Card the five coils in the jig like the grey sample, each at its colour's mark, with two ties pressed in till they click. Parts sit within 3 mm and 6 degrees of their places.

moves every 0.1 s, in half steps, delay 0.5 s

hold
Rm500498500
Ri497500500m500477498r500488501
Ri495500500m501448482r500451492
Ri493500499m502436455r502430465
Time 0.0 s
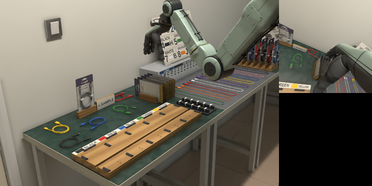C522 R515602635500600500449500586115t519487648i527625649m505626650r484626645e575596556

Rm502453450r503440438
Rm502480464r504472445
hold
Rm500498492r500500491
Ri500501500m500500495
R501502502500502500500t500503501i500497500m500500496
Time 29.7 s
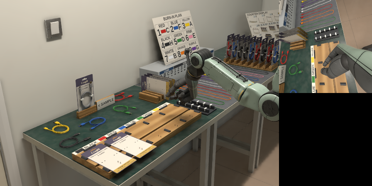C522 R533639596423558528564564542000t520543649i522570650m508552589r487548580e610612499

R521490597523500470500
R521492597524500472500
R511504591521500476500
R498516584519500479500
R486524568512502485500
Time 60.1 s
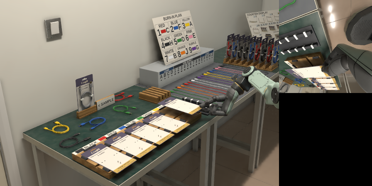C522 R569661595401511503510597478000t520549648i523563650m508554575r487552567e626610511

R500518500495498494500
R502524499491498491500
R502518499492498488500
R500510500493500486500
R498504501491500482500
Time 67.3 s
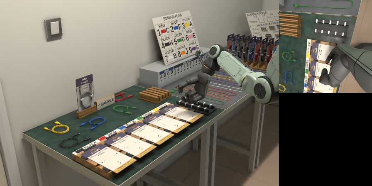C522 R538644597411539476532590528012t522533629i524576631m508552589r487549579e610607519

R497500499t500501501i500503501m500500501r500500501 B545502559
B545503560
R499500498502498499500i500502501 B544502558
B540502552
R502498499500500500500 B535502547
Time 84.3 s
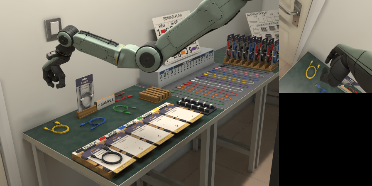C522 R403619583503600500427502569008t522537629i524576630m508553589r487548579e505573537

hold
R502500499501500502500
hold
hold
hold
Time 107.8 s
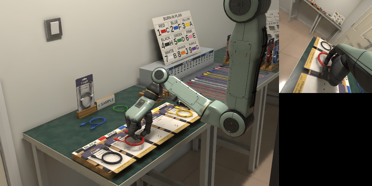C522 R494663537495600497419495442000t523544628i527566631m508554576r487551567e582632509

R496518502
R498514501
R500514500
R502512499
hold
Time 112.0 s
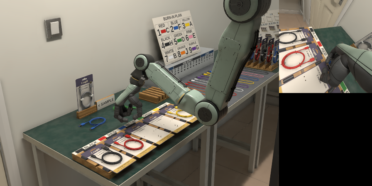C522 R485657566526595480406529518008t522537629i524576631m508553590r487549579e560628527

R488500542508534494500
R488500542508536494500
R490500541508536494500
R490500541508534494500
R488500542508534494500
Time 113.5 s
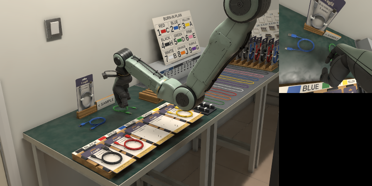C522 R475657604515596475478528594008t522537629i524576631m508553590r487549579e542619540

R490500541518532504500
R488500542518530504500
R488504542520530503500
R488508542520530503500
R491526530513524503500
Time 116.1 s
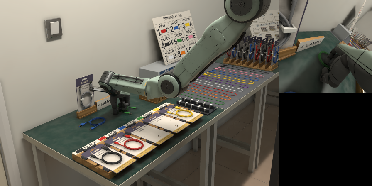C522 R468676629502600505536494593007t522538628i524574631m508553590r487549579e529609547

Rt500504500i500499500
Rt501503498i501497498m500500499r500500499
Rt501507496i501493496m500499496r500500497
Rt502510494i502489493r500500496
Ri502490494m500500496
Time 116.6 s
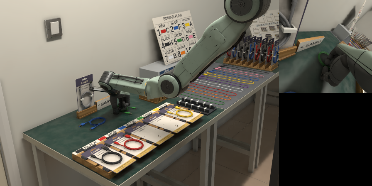C522 R468676629502600505537494593000t522542629i525566631m508553590r487549579e529609547

Rt501510496i502489495m500500496r500500497
Rm500500496r500500497
Rm500500496r500500497
Ri502489494m500500496r500501497
Rm500500496r500501497
hold
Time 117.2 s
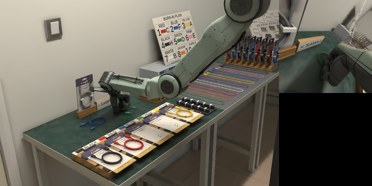C522 R468676629502600505537494593000t522544627i525566630m508552585r487549575e529609547

Rm500501497r500501497
hold
hold
R499500498m500501499r500501499
R499492498e500488500
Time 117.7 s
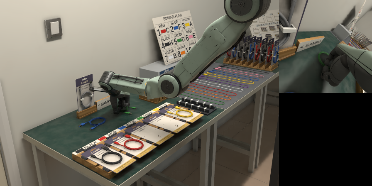C522 R468676629502600506537494593000t522544628i525565631m508552578r487550571e529609547

R500480500e500474500
R500466500e498462501
R502456499e500458500
R500446500e500458500
R500450500e500460500
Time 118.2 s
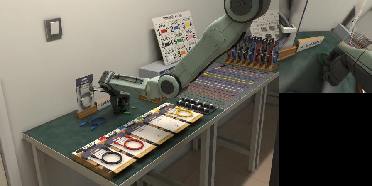C522 R468675629502600505537494593000t522544628i525565631m508554576r487551568e529608547

R500454500e500460500
R500458500e500460500
R500462500e498460501
R500462500e500460500
R500460500e500460500
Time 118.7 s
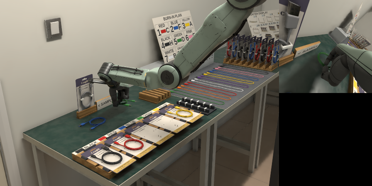C522 R468662629502600505537494593000t522544628i525565631m508554575r487551568e529597546

R500460500e500460500
R500460500e500460500
R500462500e500460500
R500460500e500460500
R502460499e500460500
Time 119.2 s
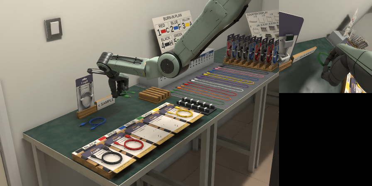C522 R468650629502600505537494593000t522544628i525565631m508554575r487551568e529586546

R502460499e500458500
R500460500e498458501
R500466500e498458501
R500478500e498462501
R500490500
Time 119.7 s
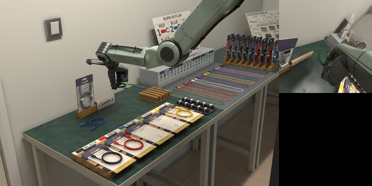C522 R468639629502600505537494593000t522544628i525565631m508554575r487551568e529574546

hold
hold
hold
hold
R507500496494492496500
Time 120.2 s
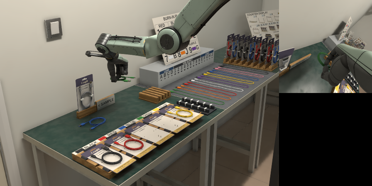C522 R468633629502600505537494593000t522544628i525565631m508554575r487551568e529565547

R514504493486484494500
R521508489480478492500
R522508486477476490500
R522508486477474490500
R522508486477472490500
R524512485476474488500
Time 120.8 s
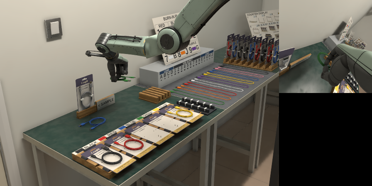C522 R469633628504600502532497595000t522544628i525565631m508554575r487551568e531566547

R522510486477474490500
R522510486477474490500
R522510486477474490500i503489492
R520510485477474490500
R521510485477474490500
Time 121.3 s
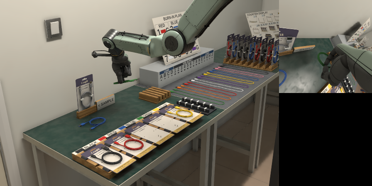C522 R477636623517597480507519598000t522544628i525565631m508554575r487551568e534567549

R522510486477474490500
R523510484477472490500
R522510482478472493500t504509496
R523510484480472497500
R525510483480470501500
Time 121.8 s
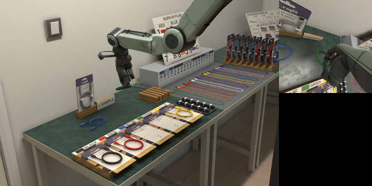C522 R483639619532589467487538591000t521544628i532564630m508554575r487551568e535565553

R524510481482468505500
R524510481484468508500
R523510484483470511500t505510495i495490493
R523510484482470509500
R525508483482468509500
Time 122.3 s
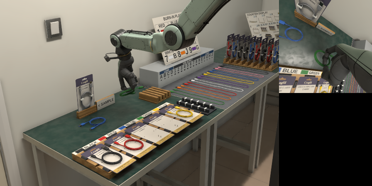C522 R490641614548579461467557575000t522544628i532563629m508554575r487551568e537565556

R524508481482468509500
R524510481484470508500
R523508484485470510500
R524510481482470509500
R524510481482470509500
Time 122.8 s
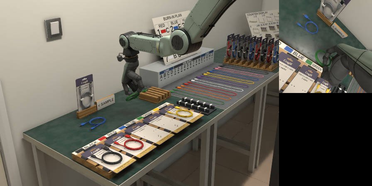C522 R497644609554577465439564547000t523544628i531564630m508554575r487551568e543569554

R523508484482468509500
R525508483485468510500t505510495
R524508481486470512500
R526508480488470515500
R526508480491470518500
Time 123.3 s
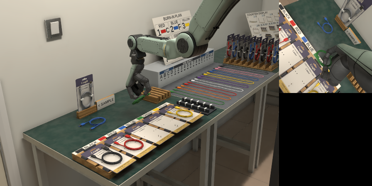C522 R504647604557576469425563519000t523544628i531564630m508554575r487551568e548572553

R527508482495472521500
R527506482498472521500
R527506482498472521500
R527508482496472522500
R527508482497472524500
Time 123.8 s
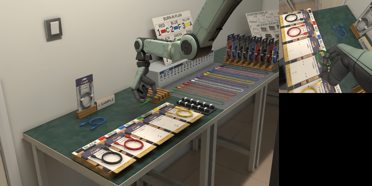C522 R510649599555580477417553487000t525543628i531564630m508554575r487551568e553575551

R527508482497472524500
R527508482496472522500
R527506482498474521500
R527508482498474523500
R528508484497472524500
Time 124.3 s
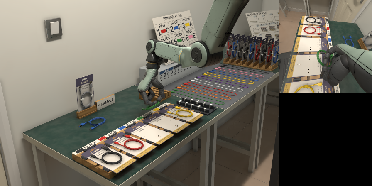C522 R518652594538592490414531459000t525543628i531564630m508554575r487551568e563581543

R528508484496472522500
R528508484498472521500
R528510484498472523500
R525514487498474521500
R519530488497480515500
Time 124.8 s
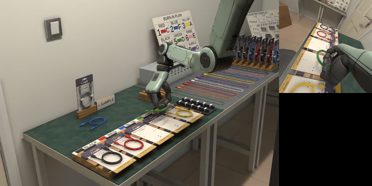C522 R524654589518598496424511436000t525543628i531564630m508554575r487551568e569583538

R512542492498488510500
R505530497
hold
hold
hold
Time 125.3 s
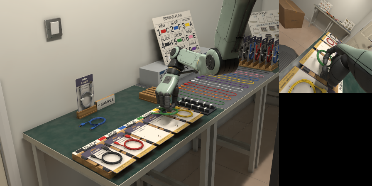C522 R530657586499600496440496420000t525543628i531564630m508554575r487551568e573584537

R498504501500508500500
R495508503500514500500
R495508503500516500500
R496508500500518500500
R497512499500512500500
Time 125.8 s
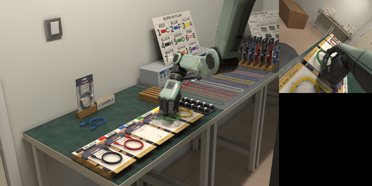C522 R531663585497600495443494418000t525543628i531564630m508554575r487551568e573584537

R497516499501506502500
R498516501
R500516500
hold
hold
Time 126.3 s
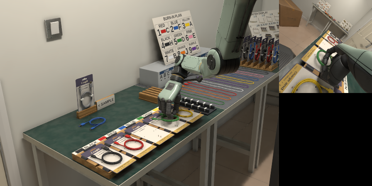C522 R530665585496600496432494427000t525543628i531564630m508554575r487551568e574585536

hold
hold
R500502500
Rt502506497i497491495
Rt500501500i499499500
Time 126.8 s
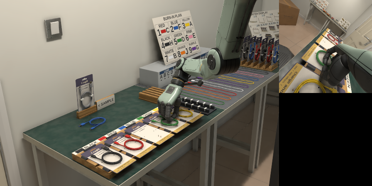C522 R529668585495600496431494428000t525543628i531564630m508554575r487551568e574584536

Rt500499500i500501500
hold
Rt501499499i501501499
Ri501501500
Rt499495500i498508500m500499506r500498505
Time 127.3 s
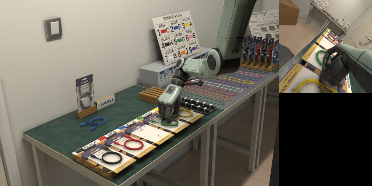C522 R529668585495600496431494428000t524543628i530564630m508554575r487551568e574585536

Rt498494501i495510501m500499507r500497508
Ri494508501m500500507r500497508
Rt498499500m499500507r500499507
Rt499501500i498501500m499500506
Ri498500500m500499505
Rr500500501
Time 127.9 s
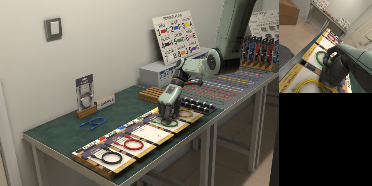C522 R529668585495600496431494428006t524538628i529572630m508553580r487549572e574584536

hold
R500486500m500500501
R500460500
R491444500501506497500
R472450503502516490500
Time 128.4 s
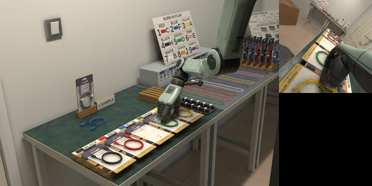C522 R529668585495600496431494428008t522537629i524576631m508552589r487548579e574584536

R454466506502524486500
R444486509503528485500
R440498511505530484500
R442500510503532485500
R442500510504532487500
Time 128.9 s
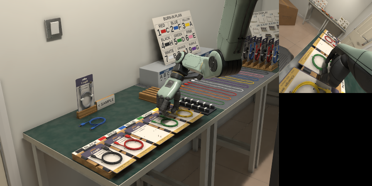C522 R527658586499600497427497432008t522537629i524576631m508552590r487548579e574585532

R439500509506530486500
R437500510507532487500
R437502510507534492500
R436502511507534496500
R434500512508534498500
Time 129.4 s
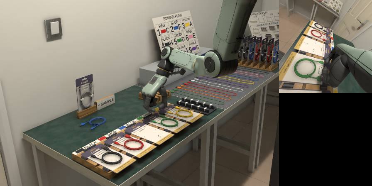C522 R510657589516599499410514459008t522537629i524576631m508552590r487548579e569585533

R436500511509534500500
R436500511510534502500
R434500512511534503500
R432500512510534506500
R432500512509534509500
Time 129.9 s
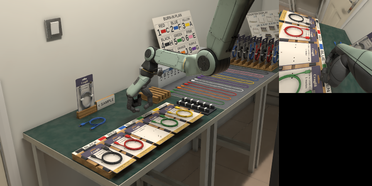C522 R494657591523597498403523487008t522537629i524576631m508552590r487548579e562583534

R432500512507532514500
R434500512507530519500
R434500512508530520500
R434502512507528523500
R433508510507528523500
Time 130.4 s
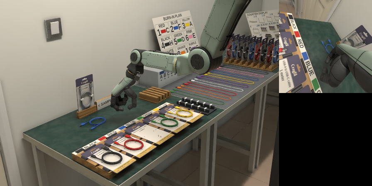C522 R475657595520598499404520521008t522537629i524576631m508552590r487548579e555581535

R444522509506524520500
R465540507505514513500
R486542503502506508500
R496520502502504504500
hold
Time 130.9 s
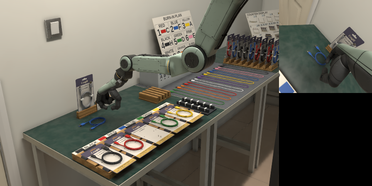C522 R456658598501600501413501549008t522537629i524576631m508552590r487548579e549579535

R502500499
hold
R500512500
R501536502
R503546501
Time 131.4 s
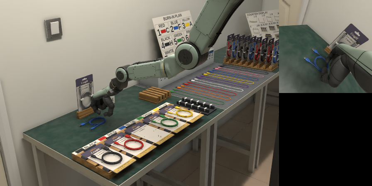C522 R450665599495600503417494555008t522537629i524576631m508552590r487548579e545577537

R503536501
R502526499
R500520500
R500516500
R500508500
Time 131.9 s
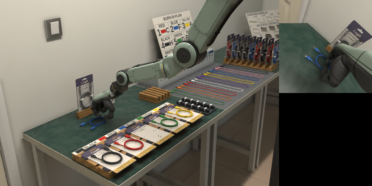C522 R450671599495600503417494555008t522537629i524576631m508552590r487548579e542575539

hold
R502504499
hold
Rt500502501i501497500
Rt500504501i501495500
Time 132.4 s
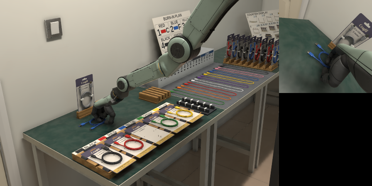C522 R450676599495600503417494555007t522537628i524576631m508552590r487548579e538572542

hold
Ri500495500
Rt500502500i500495500
Rt500502500i500495500
Rt500503500i501495500
Rt500500499i500499500
Rt501504497i501496497m500500498r500501498
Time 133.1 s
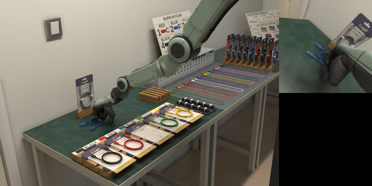C522 R451676599495600503417494555001t522541629i524570631m508552590r487548579e538572542

Rt501509496i502492495m500499496r500500496
Rt501510495i502490494
Rm500500496r500500497
Rt501510496i501490495m500500496r500500497
Rm500500496r500500497
Rm500500496r500501497
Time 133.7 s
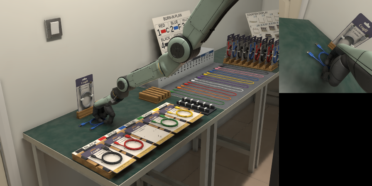C522 R451676599495600503417494555000t523543627i525566630m508552588r487549577e538572542

Rm500500496r500501497
hold
Rm500501497r500501497
hold
R500494500
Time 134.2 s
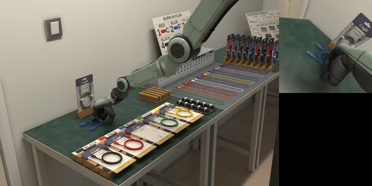C522 R451676599495600503417494555000t522544627i525566630m508552582r487548573e538572542

R500472500m500501498r500502499
R500452500
R502440499500502500500
R501432497
R497436490499506498500
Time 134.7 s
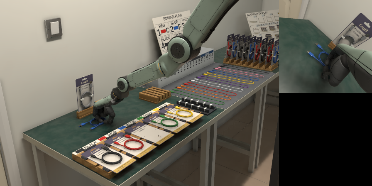C522 R451676599495600503417494555000t522544627i525566630m508553577r487550569e539573541

R493454477501518497500
R492474463501530497500
R501484459498536496500
R512490462498536496500
R521494467500536496500
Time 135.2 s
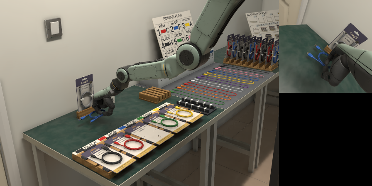C522 R451659598495600503418494557000t522544628i525566630m508554576r487552568e547579534

R526496468500536496500
R532496470499536498500
R535496471499536498500
R538498469498536496500
R540498468500536496500
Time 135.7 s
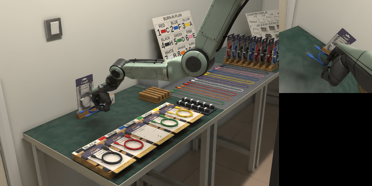C522 R453655588499600504441497581000t522544627i525566630m508554576r487552568e550582525

R544500468501536497500
R545500465500536500500
R549502464499536498500
R551502463499536498500
R551502460500536500500
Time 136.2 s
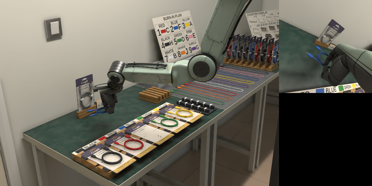C522 R462653580501600503469498595000t522544628i525566630m508554576r487552568e554584519

R554506456500536500500
R558506455499536498500
R560508451499536498500
R563508447502538499500
R567510443502538499500
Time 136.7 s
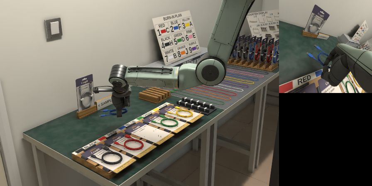C522 R476653570502600503504497600000t522544628i525566630m508554576r487552568e561586515

R571514441501536497500
R563522447499530498500
R543538465499520498500
R522542482499510498500
R507526492
